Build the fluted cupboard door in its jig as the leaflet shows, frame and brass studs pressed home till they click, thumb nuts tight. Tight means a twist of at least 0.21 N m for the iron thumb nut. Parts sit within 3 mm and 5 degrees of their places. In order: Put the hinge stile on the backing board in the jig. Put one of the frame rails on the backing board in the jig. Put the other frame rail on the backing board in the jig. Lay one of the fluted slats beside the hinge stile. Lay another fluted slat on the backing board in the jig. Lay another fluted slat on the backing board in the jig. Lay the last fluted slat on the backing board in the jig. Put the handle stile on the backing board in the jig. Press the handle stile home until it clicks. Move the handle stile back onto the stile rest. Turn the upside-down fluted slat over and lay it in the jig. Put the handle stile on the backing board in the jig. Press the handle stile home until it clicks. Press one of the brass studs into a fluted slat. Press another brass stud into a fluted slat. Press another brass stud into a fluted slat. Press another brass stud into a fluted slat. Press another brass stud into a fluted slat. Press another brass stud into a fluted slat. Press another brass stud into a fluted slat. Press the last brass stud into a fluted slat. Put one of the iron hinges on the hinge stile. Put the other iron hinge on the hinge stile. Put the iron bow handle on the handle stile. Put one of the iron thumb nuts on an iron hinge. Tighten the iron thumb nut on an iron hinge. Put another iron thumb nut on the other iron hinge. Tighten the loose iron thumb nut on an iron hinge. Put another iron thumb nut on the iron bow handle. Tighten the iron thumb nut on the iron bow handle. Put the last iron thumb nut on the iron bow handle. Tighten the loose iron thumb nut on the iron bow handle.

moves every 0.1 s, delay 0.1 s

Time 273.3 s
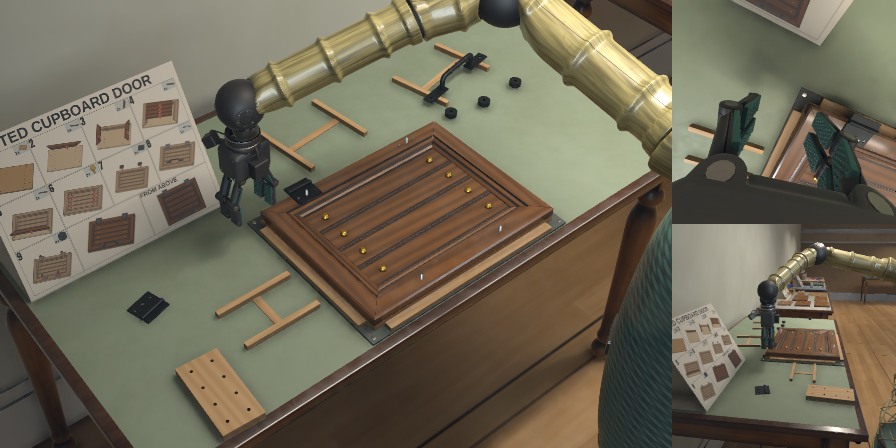C545 R457818580500600500569500572069e568723608

R462500460500495500500e464510466
R462500461500495501500e466510465
R462500461500496501500e466511462
R462500460500496501500e467511459
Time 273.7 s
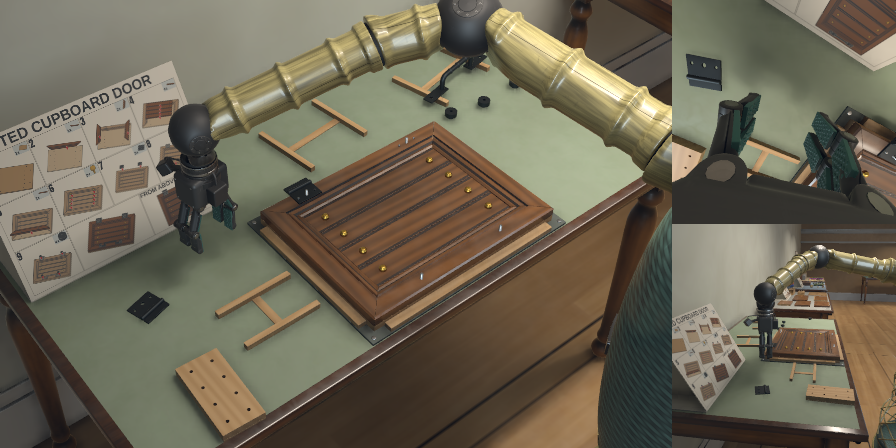C545 R440818563501600500564500577069e552727592

R461502460500495501500e468514456
R462503461500495501500e469517454
R466508464500495501500e472520455
R471512470501496501500e477522459
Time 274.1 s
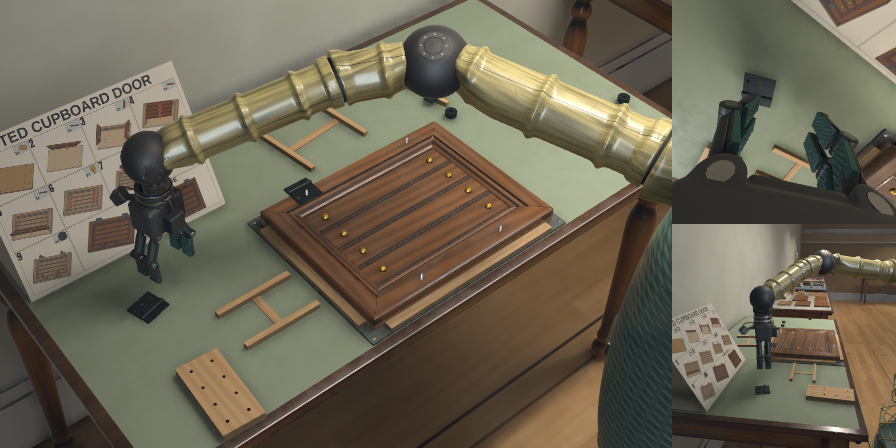C545 R424819546501600499558501581069e538735572

R481516481501498501500
R491517492
R497513499
R500509500
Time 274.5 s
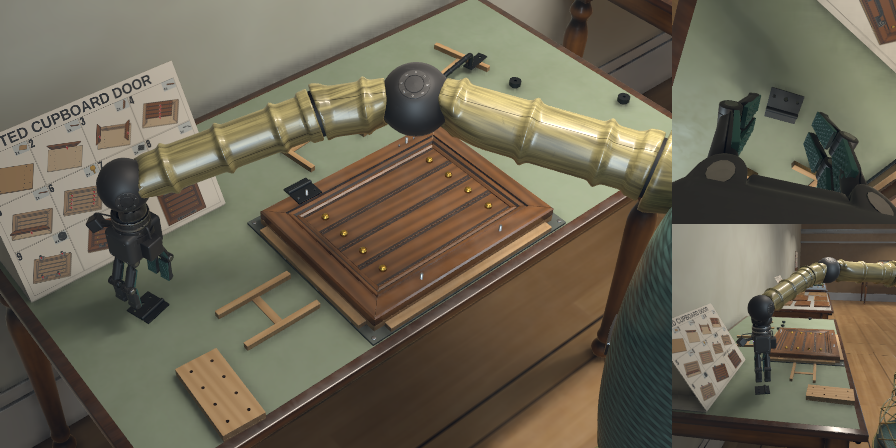C545 R418826541500600500557500582069e534742563

R500505500
R500503500
hold
hold
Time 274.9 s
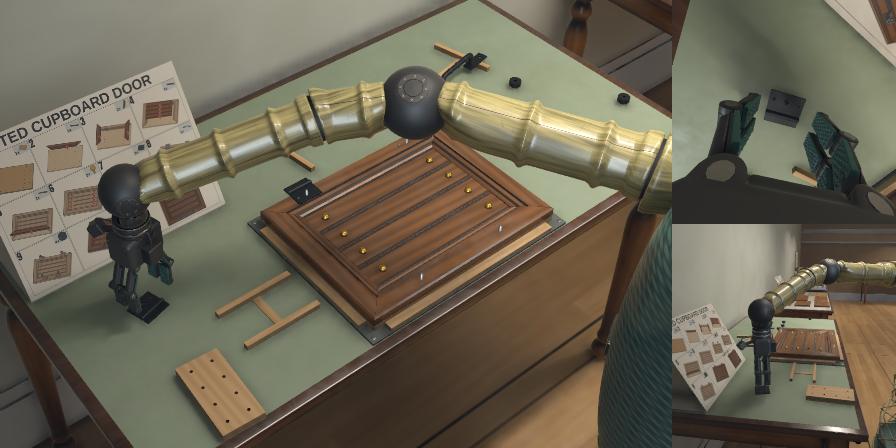C545 R418828541500600500557500582069e533742563

hold
hold
hold
R500500501
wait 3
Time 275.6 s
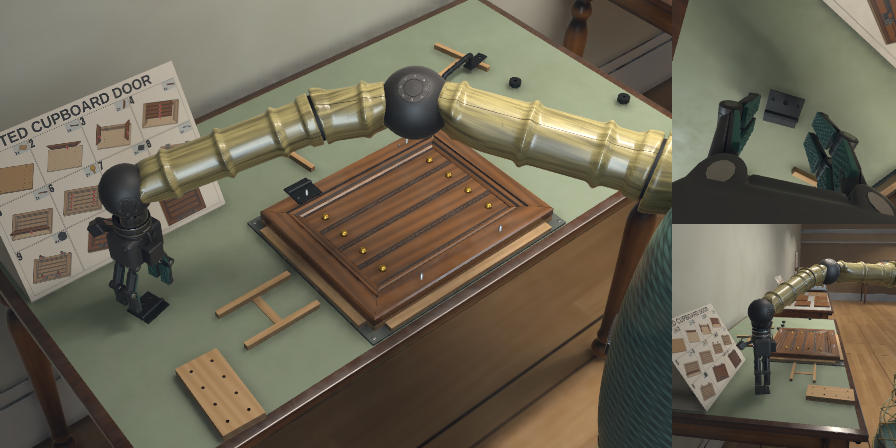C545 R418828541500600500557500582069e533742563

R500508499
R500516499
R500520499
R500518500
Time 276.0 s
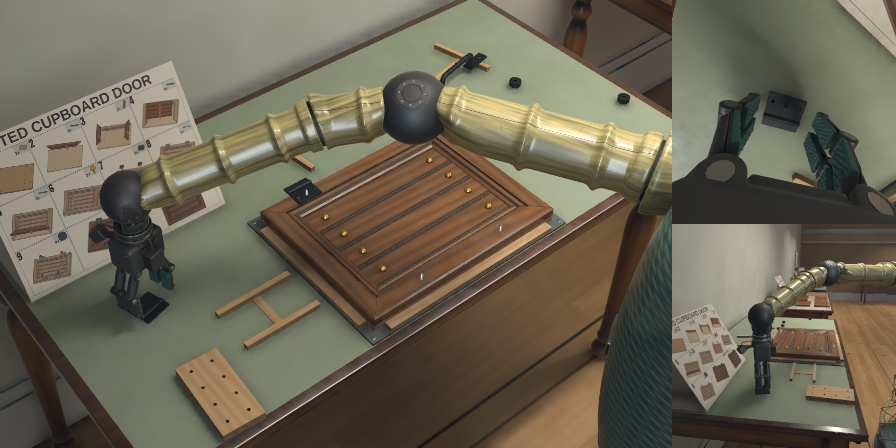C545 R418833541500600500557500582069e533746562

R500514500
R500508500500500500475
hold
hold
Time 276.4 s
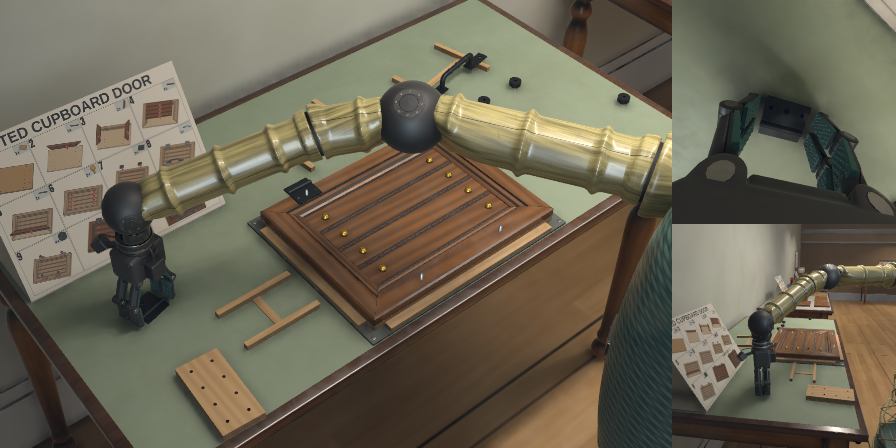C545 R418838541500600500557500582055e533748561

hold
R500499500
R500488500
R502475502500501500500e504485508
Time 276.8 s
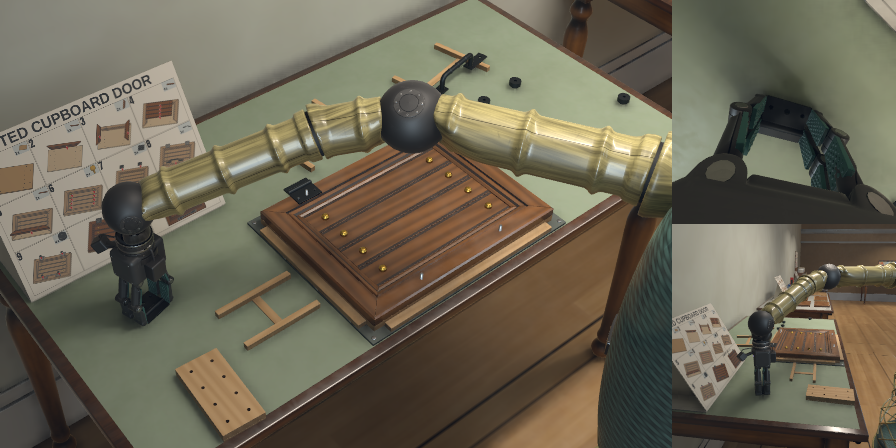C545 R418836541500600500557500582055e533747561

R511463510500509500500e511472522
R522459520500518500500e518465536
R533467532499528500500
R542481539499535499500
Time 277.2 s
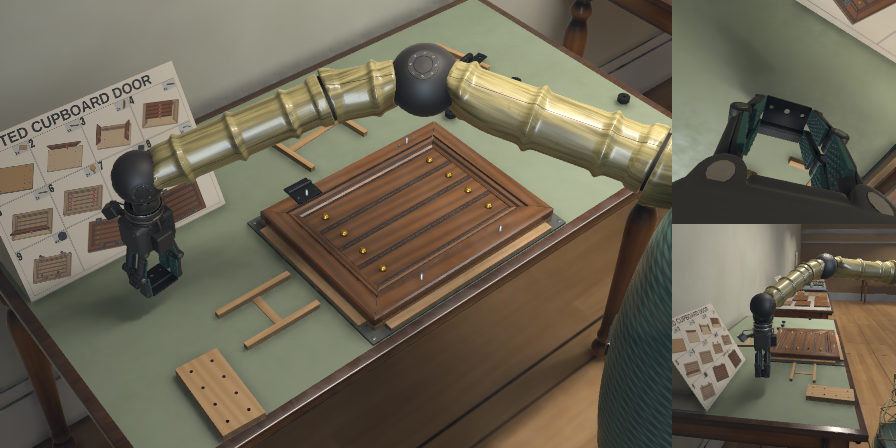C545 R427821549499600500576501565055e541733576

R546493543499538499500e536473550
R547497544499539499500e538477547
R548499545499540499500e539477543
R548499545500540499500e539479539
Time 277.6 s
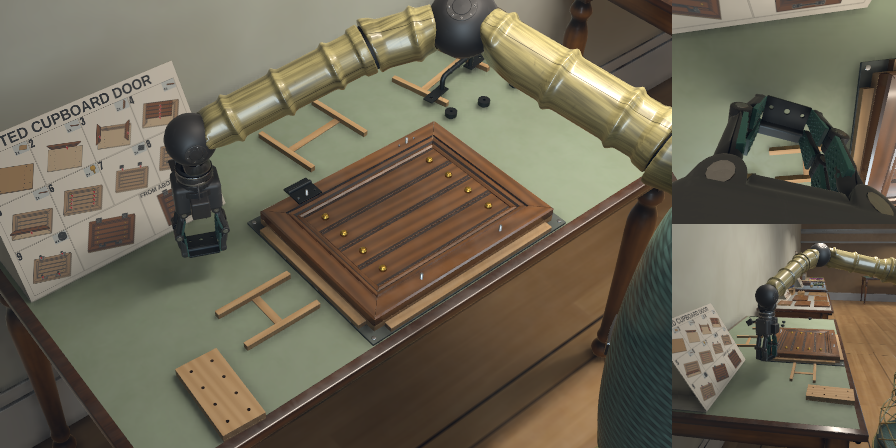C545 R447819568499600499599501512055e558721597

R547499544500539499500e539481535
R547500543500540499500e540482532
R548499544500540499500e542482530
R548499545500540499500e542484528
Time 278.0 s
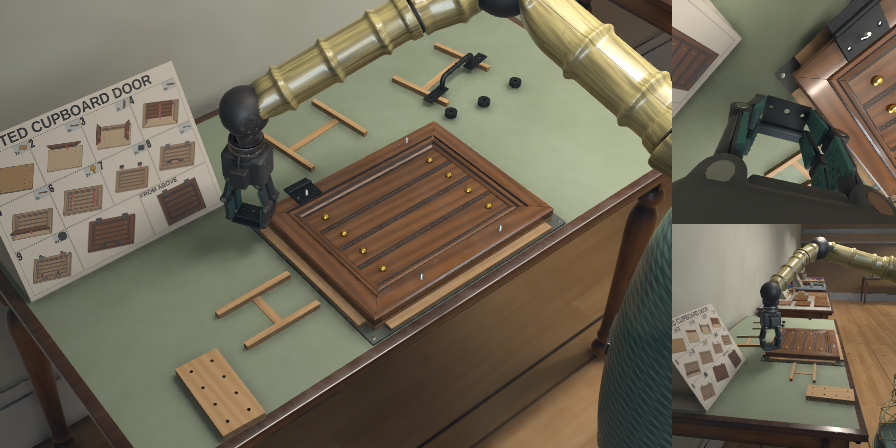C545 R468819587499600500589501454055e576712611

R547499544499540499500
R547499544500540499500
R547499544500539499500e543487521
R547499543500539499500e544490520
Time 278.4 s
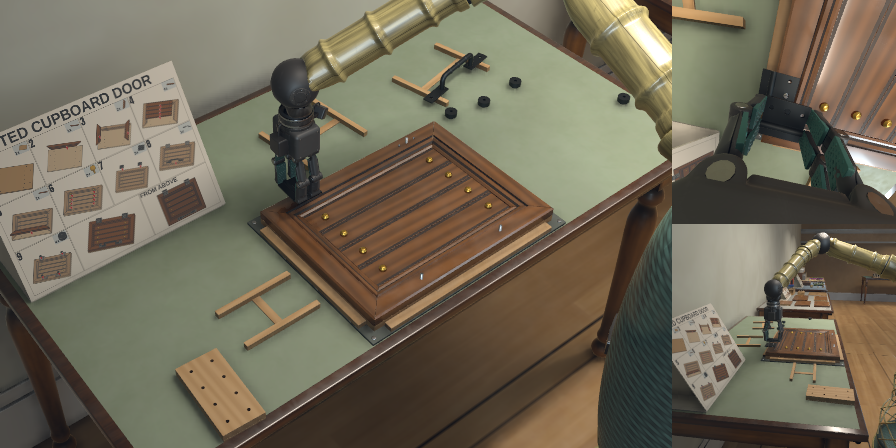C545 R489819606499600500548500412055e595706621

R547500544500540500500e544491518
R547499544500540500500e544491516
R547499544500540499500e544492514
R546499543500539499500e542494512
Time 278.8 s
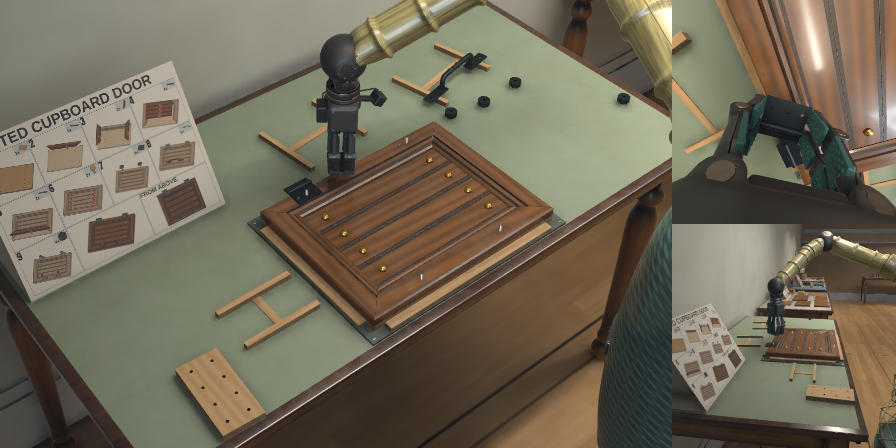C545 R509819625498600499489499401055e615702628

R546499543500539499500e542495511
R544499541500537499500e539496509
R539499536501532499500e534498507
R532500530501527499500
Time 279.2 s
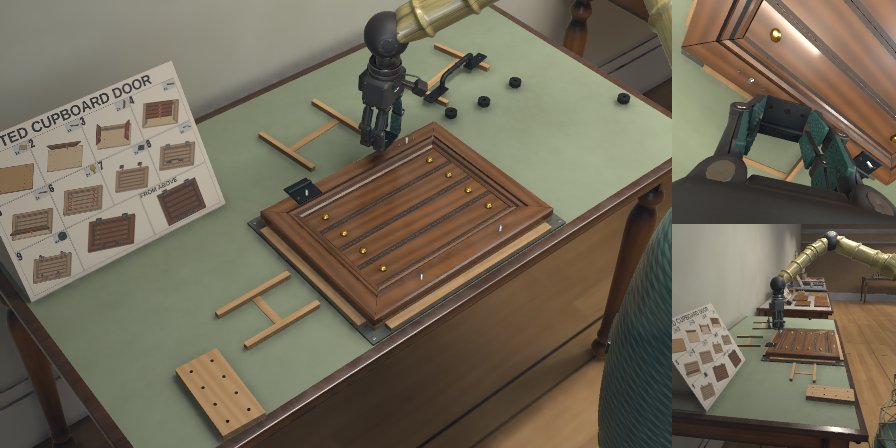C545 R529819642499600499439499421055e633701633

R524500522501521499500
R516501515500514499500
R508502508500507499500
R503504502
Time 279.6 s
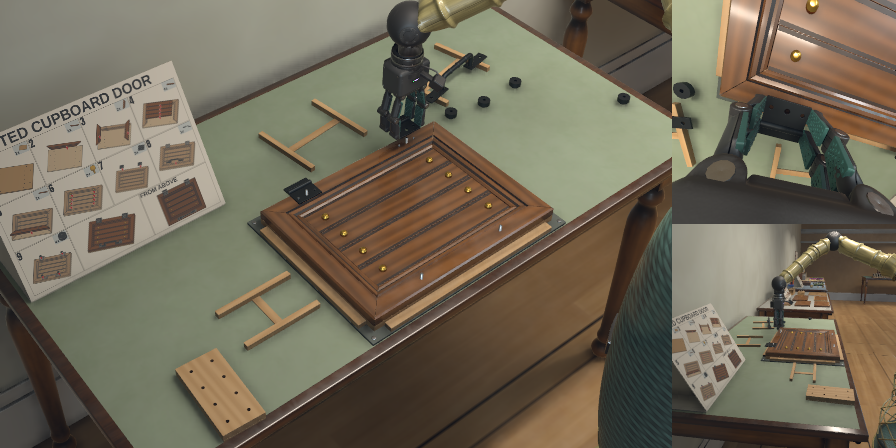C545 R536820649499600499422499437055e639701633

R500504500501500500500
R499503499
hold
R500500499
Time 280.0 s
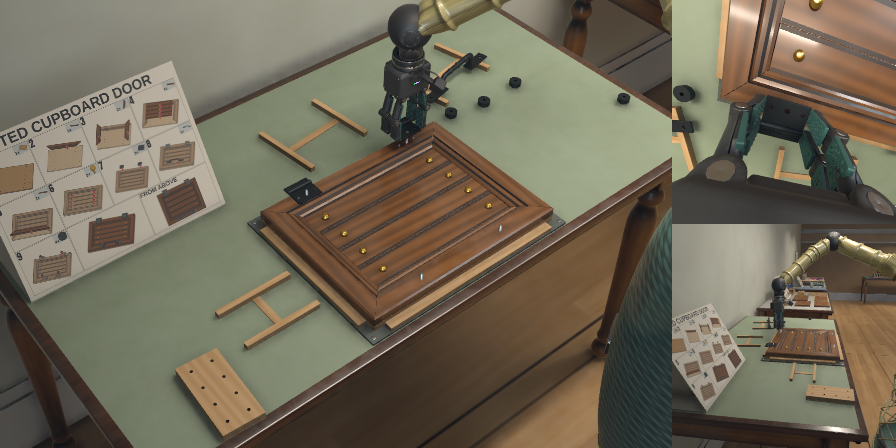C545 R536822650500600500422500437055e638701633

hold
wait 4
R499499499
hold
hold
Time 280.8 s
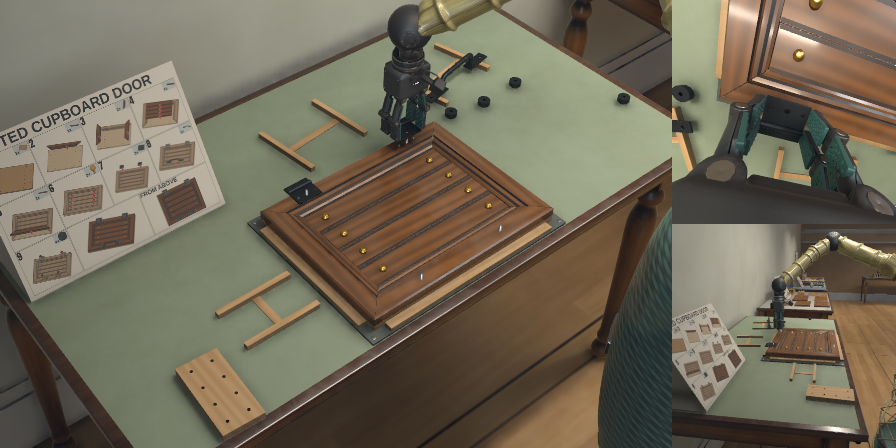C545 R536822649499600500422500437055e638701633

R500499499
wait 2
R500501499
R500503499
R500503499499501500500
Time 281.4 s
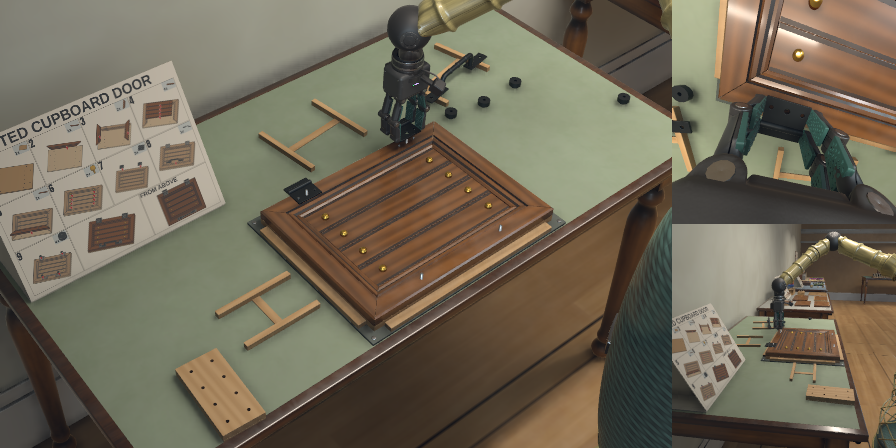C545 R536823649499600500422500437055e637701633

R500503499e501505502
R500503499500500500500e501503501
R500503499e499501500
R500502499e499503501
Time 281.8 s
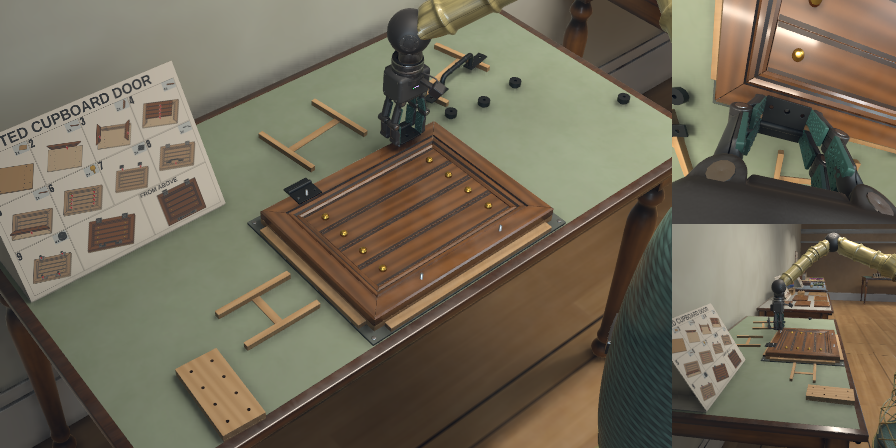C545 R536824649499600499422499437055e637703634

R500503500e499502501
R501504500e497501500
R500505499e498502500
R500504499
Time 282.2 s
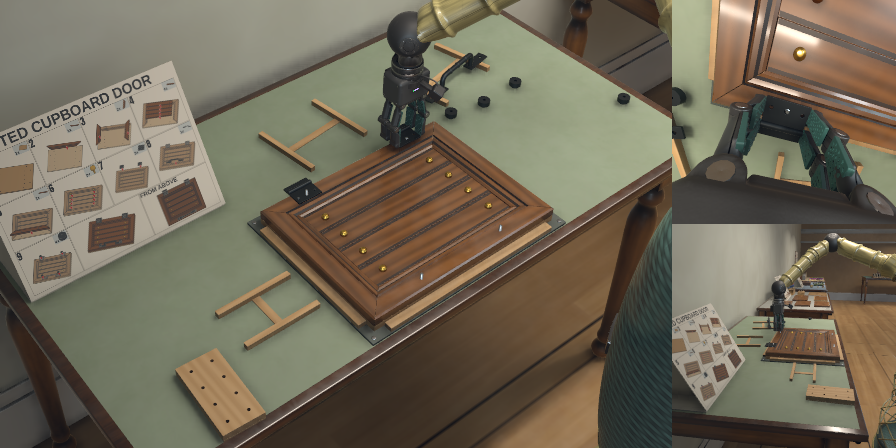C545 R536826649500600499422499437055e636703634

R500503499
R500502499
R500502499
hold
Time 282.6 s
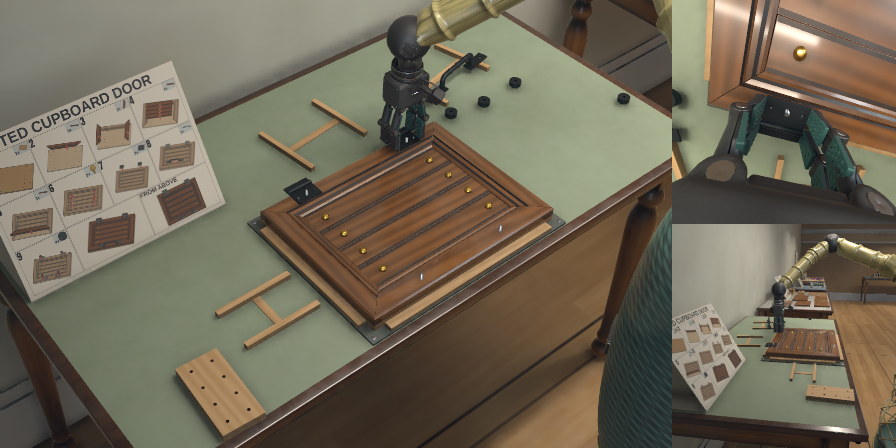C545 R536828649500600499422499437055e636704634

hold
R500499499
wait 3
R500499500500500500511
hold
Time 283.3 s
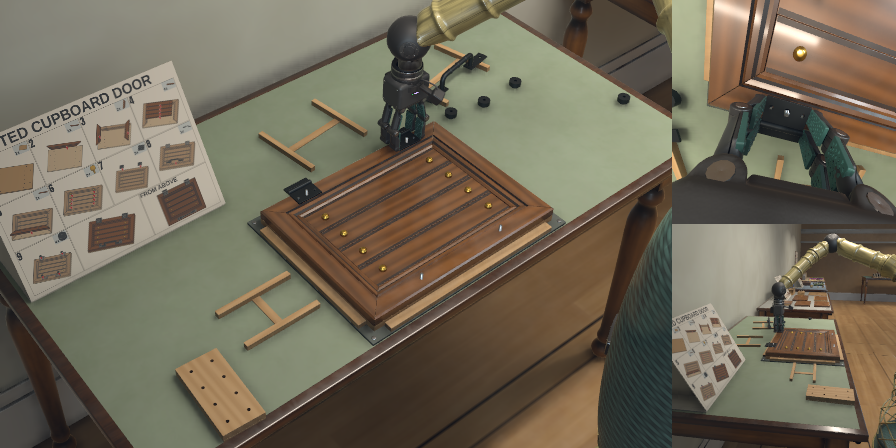C545 R536828649500600499422499437059e636704634

hold
hold
R500497499
R500490499
R500482499
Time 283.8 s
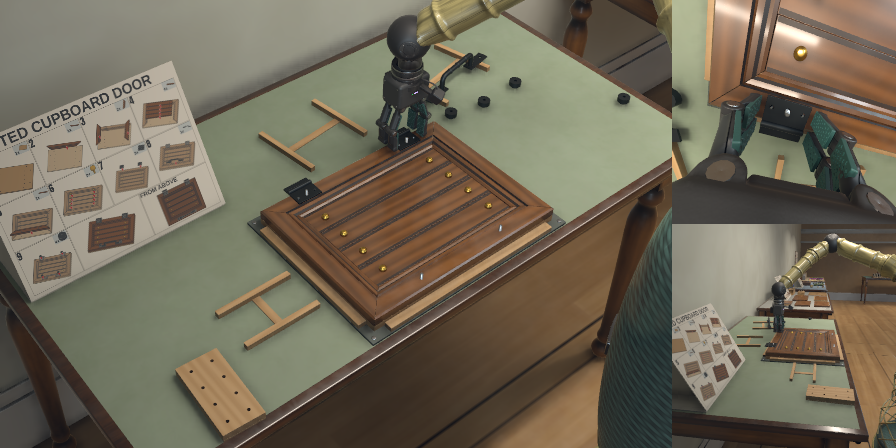C545 R536827649500600499422499437066e636703634

R500477499
R500478499e508493498
R500483499e506496499
R500489500e503497499
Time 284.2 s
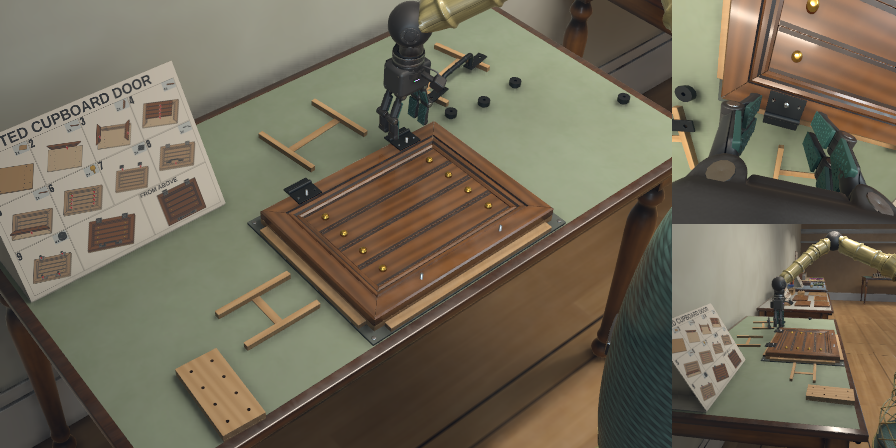C545 R536818649499600499422499437066e640700633

R499494500e501498500
hold
hold
hold
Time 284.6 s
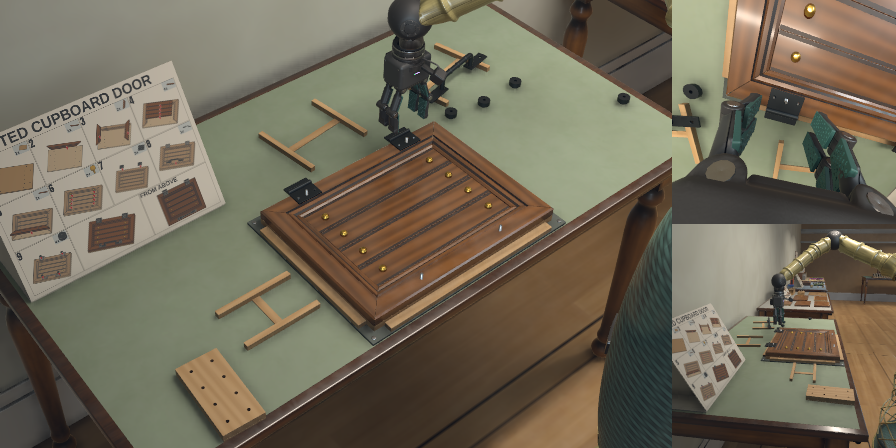C545 R536816649499600499422499437066e640699633

R500500499
hold
B500500494
B500500482
R502499500 B500500467
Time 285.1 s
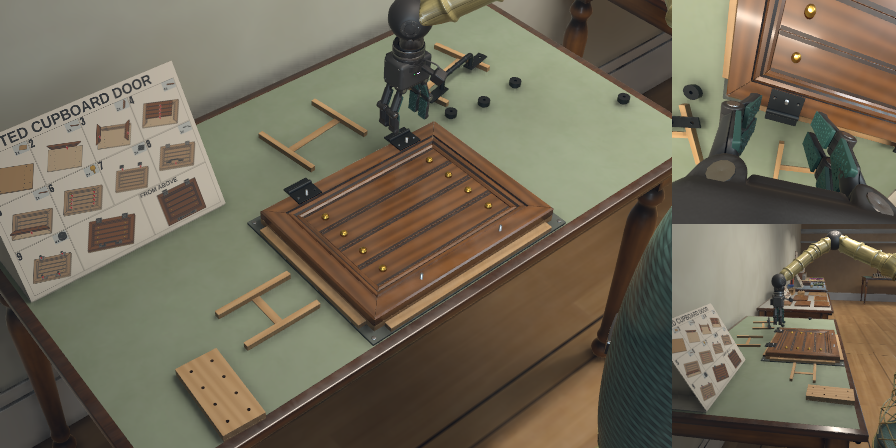C545 R539816651500600499421499438066e644699633

R503499501 B500500453
B500500442
R501499500 B500500434
R501499499 B500500430
